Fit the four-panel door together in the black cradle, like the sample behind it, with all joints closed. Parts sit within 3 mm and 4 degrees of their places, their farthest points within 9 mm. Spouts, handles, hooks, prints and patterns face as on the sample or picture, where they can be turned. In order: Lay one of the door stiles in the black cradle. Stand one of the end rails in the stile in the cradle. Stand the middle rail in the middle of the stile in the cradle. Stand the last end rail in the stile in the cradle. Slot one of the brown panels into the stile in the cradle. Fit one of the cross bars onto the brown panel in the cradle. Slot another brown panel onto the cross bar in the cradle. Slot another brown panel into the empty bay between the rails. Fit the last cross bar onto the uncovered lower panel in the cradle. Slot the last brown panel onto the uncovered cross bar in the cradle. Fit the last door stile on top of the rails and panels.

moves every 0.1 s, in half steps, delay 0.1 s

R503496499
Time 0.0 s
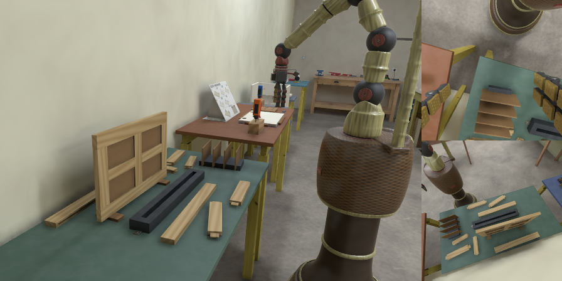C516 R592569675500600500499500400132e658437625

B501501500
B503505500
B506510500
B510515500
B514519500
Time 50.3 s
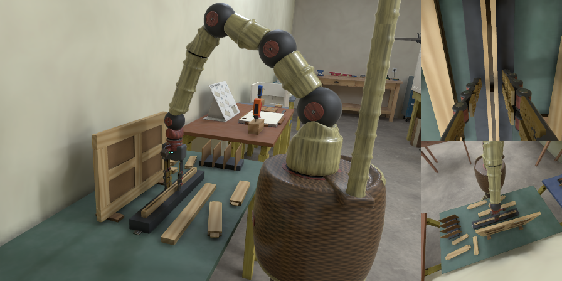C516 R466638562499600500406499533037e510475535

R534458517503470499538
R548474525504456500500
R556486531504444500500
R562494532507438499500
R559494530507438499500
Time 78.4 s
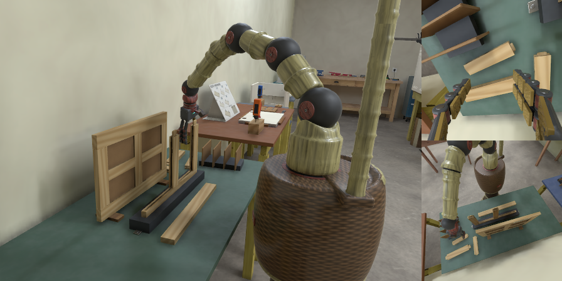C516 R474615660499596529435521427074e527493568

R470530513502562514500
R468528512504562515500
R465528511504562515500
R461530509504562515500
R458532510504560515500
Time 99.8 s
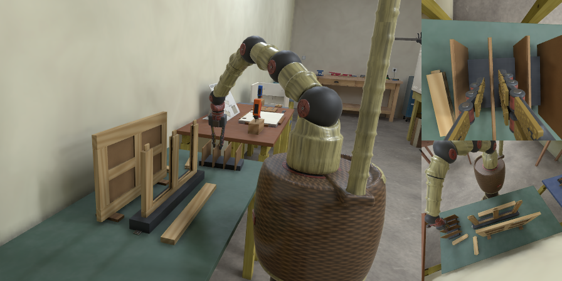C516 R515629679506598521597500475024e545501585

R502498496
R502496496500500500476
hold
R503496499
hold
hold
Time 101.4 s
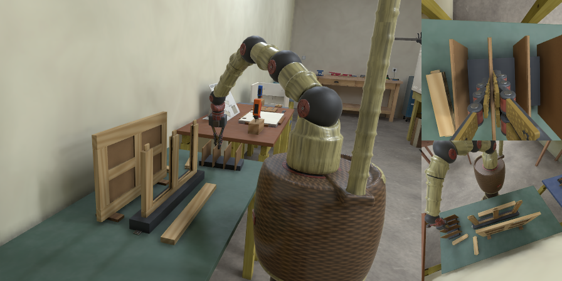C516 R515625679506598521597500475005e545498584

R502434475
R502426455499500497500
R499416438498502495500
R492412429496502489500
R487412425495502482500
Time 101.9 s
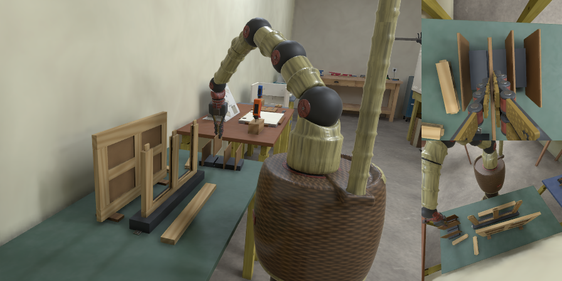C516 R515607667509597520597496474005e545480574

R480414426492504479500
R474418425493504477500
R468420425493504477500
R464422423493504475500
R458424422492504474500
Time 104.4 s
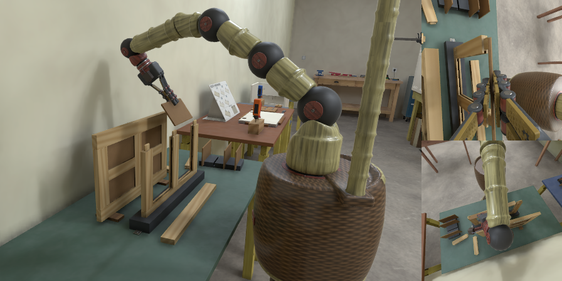C516 R461558597564577500574439473005e504482541

R503498499
hold
hold
hold
R506508492
R507520488498500499500
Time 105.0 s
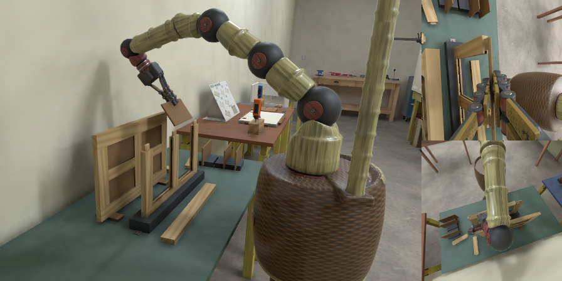C516 R461558597564577500574439473005e504482541

R509522489
R507516494
R508506501
R508500506
R507496505
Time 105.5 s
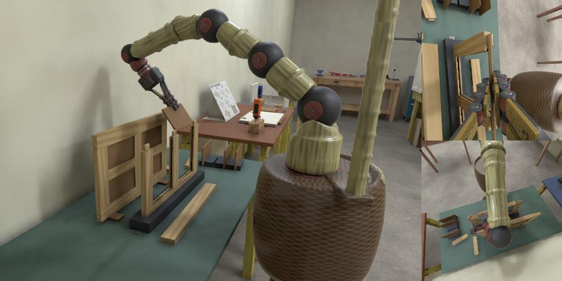C516 R462563596564577499574438473005e504482541

hold
hold
hold
hold
hold
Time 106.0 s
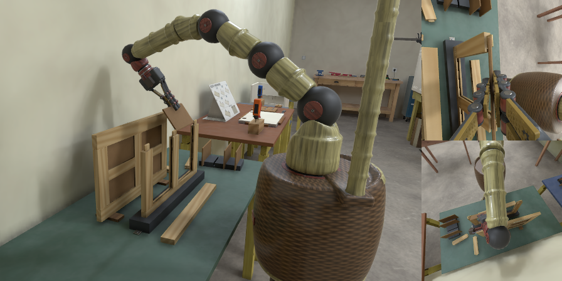C516 R463563597564577499574438473005e504482541

R505494498
hold
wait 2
R502498495
R503500493
R502504490
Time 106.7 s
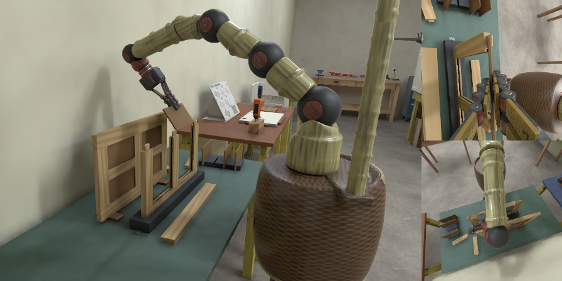C516 R463563597564577499574438473005e504482541

R502504490
R503506493
R503508497
R503510497
R503508497
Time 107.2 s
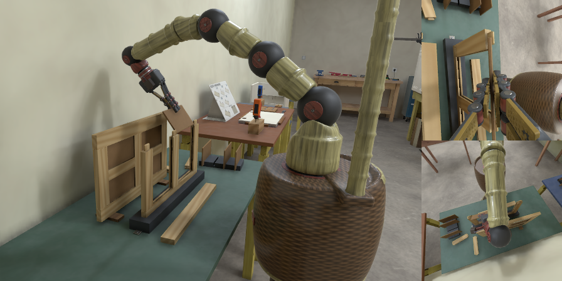C516 R463566596564577500574438473005e504483541

R503508497
R503510497
R503496497
hold
hold
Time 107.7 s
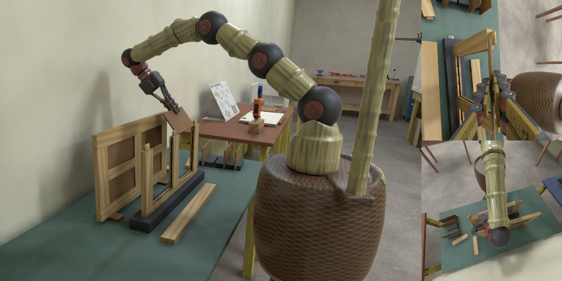C516 R463567595565576500573438473005e503483541

hold
hold
hold
R511490496505500513500
R521486492510500526500
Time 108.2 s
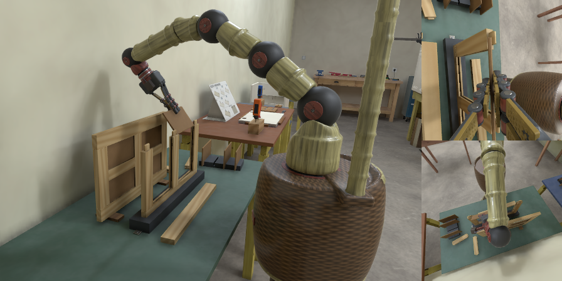C516 R463567595563578500575440473005e505480540

R529482489511500533500
R528484486510500533500
R523486488510500531500
R522488490510500531500
R525490487510500531500
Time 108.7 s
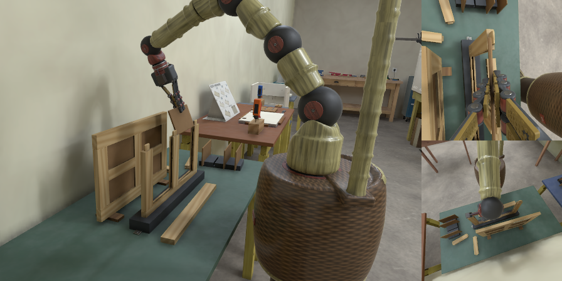C516 R469564593537592509589468468005e523457531

R527492488510500531500
R527494488511500529500
R526496490510502526500
R522498490509502524500
R520498489506500520500
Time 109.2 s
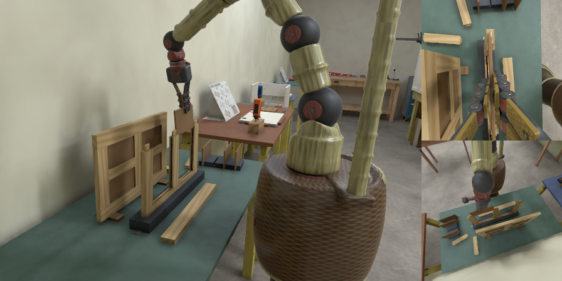C516 R476564591512598518594494466005e540444523

R512498492503500512500
hold
hold
hold
hold
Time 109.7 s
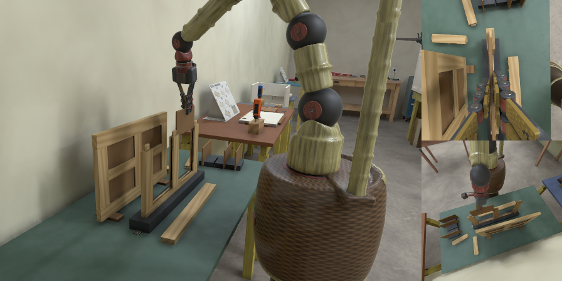C516 R477564590507598520594500466005e543443521

hold
R504516495
R503540497502498501500
R503554497
R501554498
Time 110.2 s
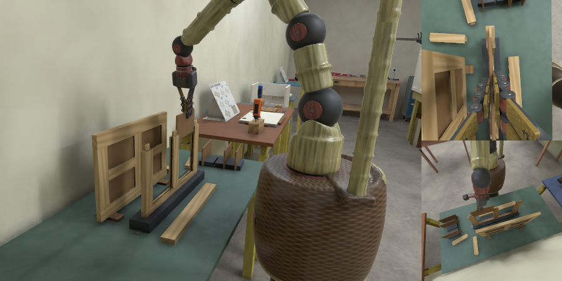C516 R477571590507598520594500466005e541445523

R502560496
R502568496
R503574497
R503580497
R503582497
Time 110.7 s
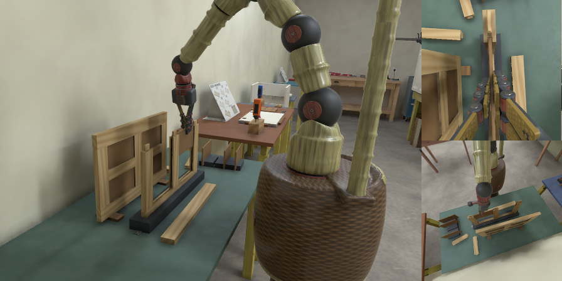C516 R477590590507598520594500466005e533452528

R503584497
R503580497
R503576497
R503562497
R504546495
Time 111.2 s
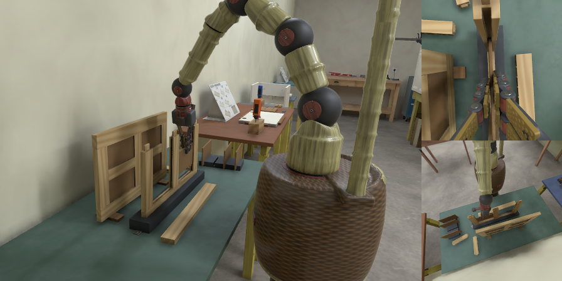C516 R477611590507598520594501467005e525462535

R503522497
hold
hold
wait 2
R502498496
R502504496
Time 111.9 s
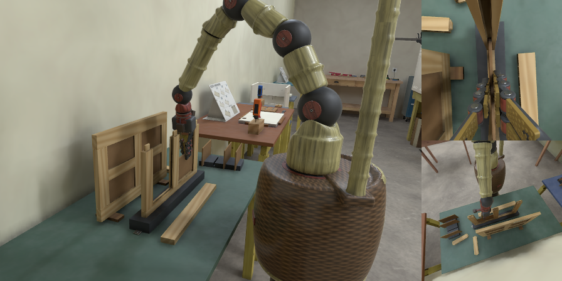C516 R477614590506598521594501467005e523464536

R503508497
R503508497
R503508497
R503508497
R503508497
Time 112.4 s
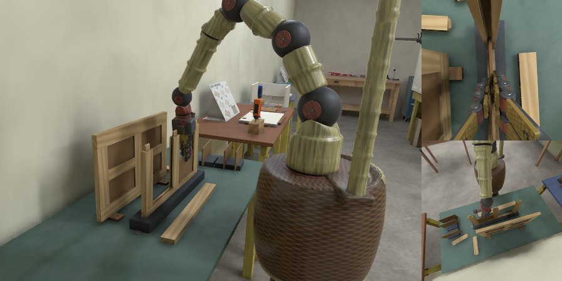C516 R477617590506598521594501467005e522466537

R503508497
R503506497
R501496498500500500500
R503496499
hold
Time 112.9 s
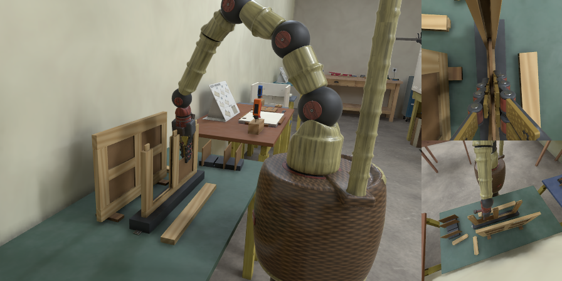C516 R477618590506598521594501467005e522466537

hold
hold
R502496496
R502496496500500500516
hold
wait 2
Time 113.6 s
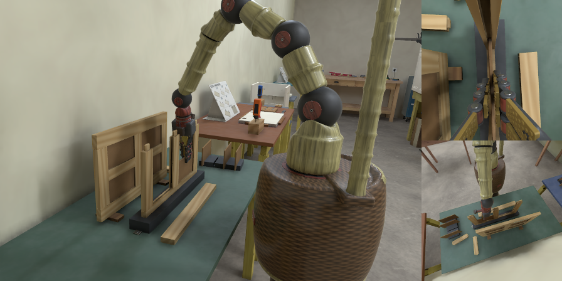C516 R477618590506598521594501467005e522466537

hold
hold
hold
hold
hold
hold
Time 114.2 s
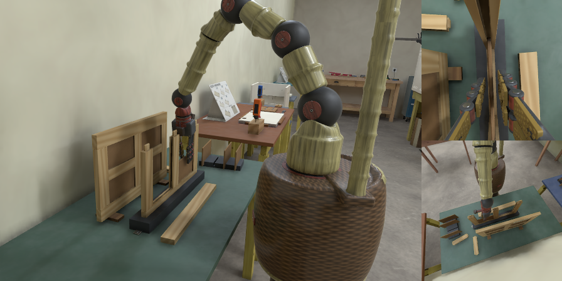C516 R477618590507598521594501467022e522466537

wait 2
R503474499
R502452501
R500438500500500500500
R503440497
R501440498
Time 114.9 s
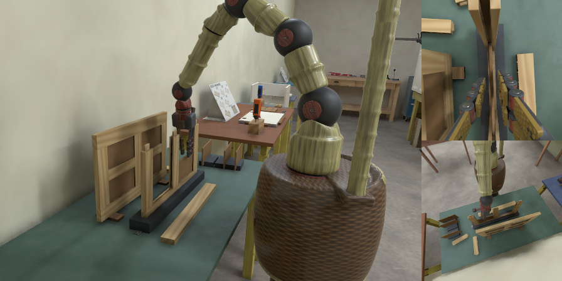C516 R477608590507598521594501467022e526460534

R500438500
R503440499
R503440499
R503440499
R501438498
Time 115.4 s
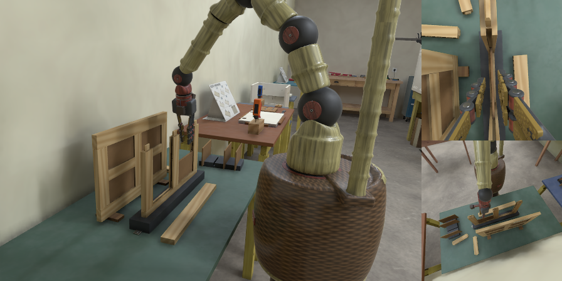C516 R477593590506598521594501467022e532453529

R501440498
R501440503500502500500
R498440514500508500500
R493438532500516500540
R482440560501530498540
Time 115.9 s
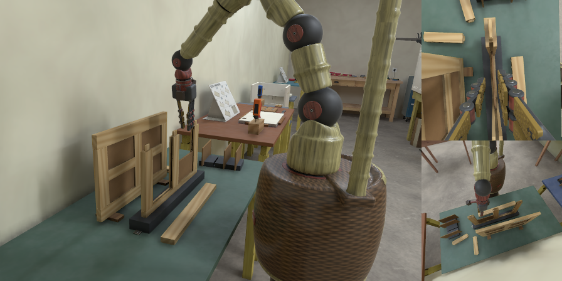C516 R476578593507598520592501461022e537448527

R472446584500542500540
R462468597497550501540
R460494600495556502540
R463526595493558506535
R468550588493560510500
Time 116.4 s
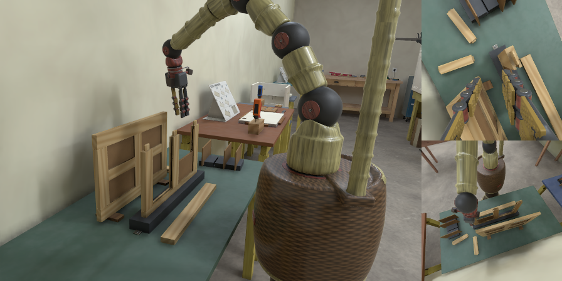C516 R466573617514598511567499425046e527462543

R479570578494560513500
R485582570496560514500
R492592562495560515500
R494598559497562516500
R497602551501560513500
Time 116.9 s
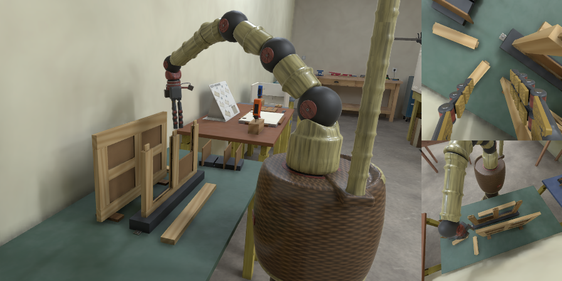C516 R461594636505600499519498402064e521485562

R498606545501558512500
R494608533503556508500
R490610524505554504500
R477606503504550502500
R467600485502544501500
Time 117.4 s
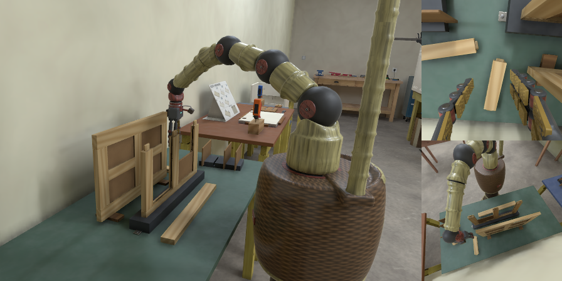C516 R458622644500600499470499404064e518506571

R470588478502528501500
R484576482502514501500
R496564489
R501554494
R502534496
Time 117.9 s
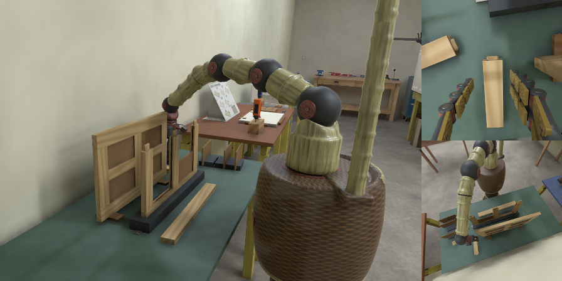C516 R454642641500600499457500410064e514520572

hold
hold
hold
hold
hold
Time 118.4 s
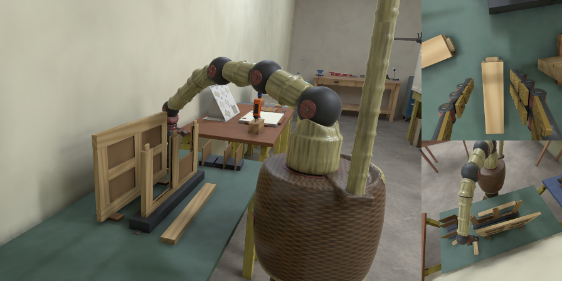C516 R454644641500600500458500409064e513522572

R500510496
R498524495
R501532494
R502524496
R503510497
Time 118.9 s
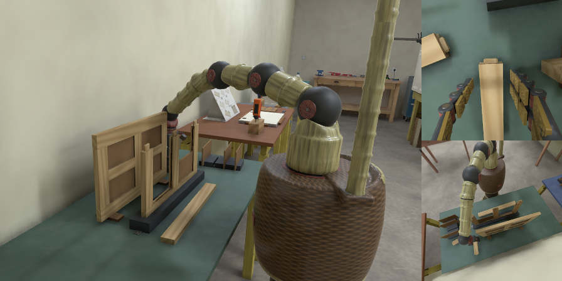C516 R453650641500600500458500409064e513527572

R503500499502502501500
hold
R502496496500500500460
R502496496500500500460
R503496497500500500460
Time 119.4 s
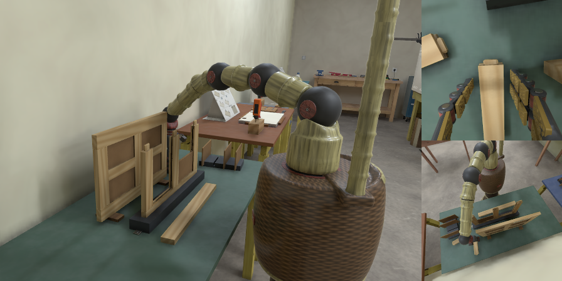C516 R453650641500600500457500410064e513527572

hold
R503494499500500500460
R501494498500500500460
R502496496500500500460
R502496496500500500460
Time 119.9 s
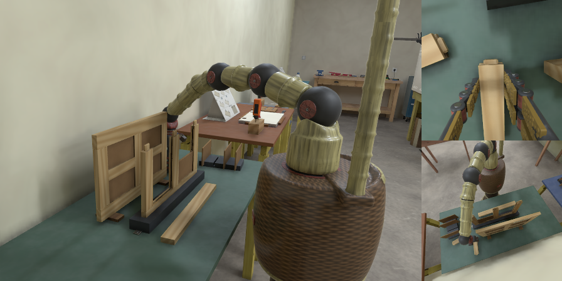C516 R453650641500600500457500410040e513527572

hold
hold
hold
R503496497
hold
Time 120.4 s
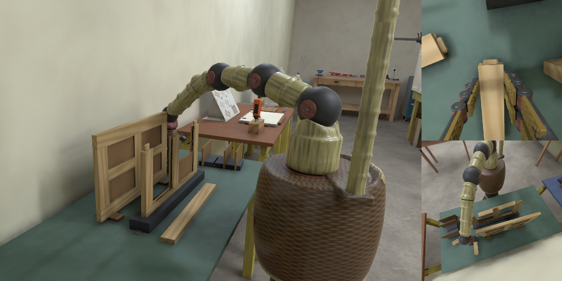C516 R453650641500600500457500410039e512527572

hold
R510476498
R521454498497500501500
R548438499490502507500
R580440496480502511500
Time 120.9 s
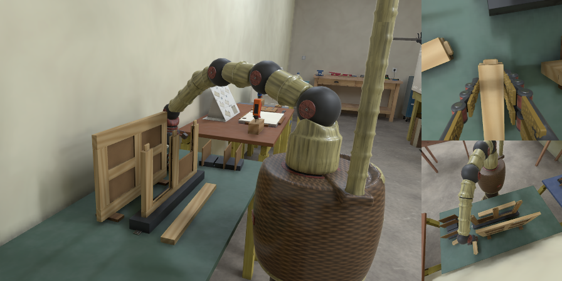C516 R457644641499600497457497410039e516519573

R600442492471504516500
R604442487467504516500
R604448476464504517500
R602454466464504517500
R599460458463504519500
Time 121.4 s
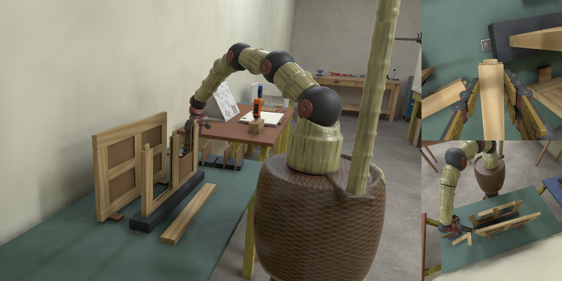C516 R483631637484594471456467416039e535506581

R599464454463504519500
R596472451463504519500
R593478447465504520500
R591486442465504520500
R592490440464504521500
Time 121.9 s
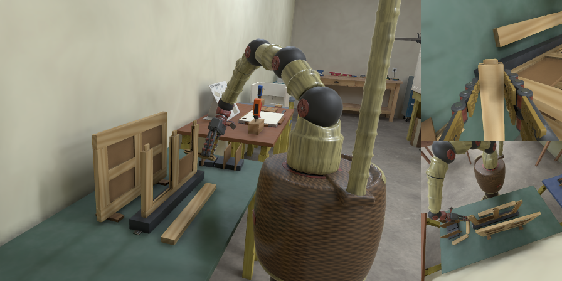C516 R507626625468577445462437433039e553503587

R590498439463504521500
R589506437463504521500
R585512435464502521500
R586518433466504522500
R585524430466504522500
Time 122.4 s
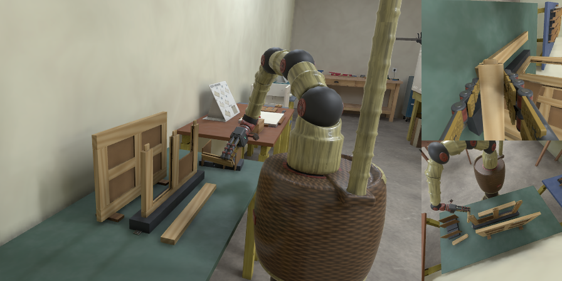C516 R529628610454550426474413458039e571513593

R585530430466504522500
R583536431467502520500
R581542431470502519500
R577544434471502520500
R573546438474502519500
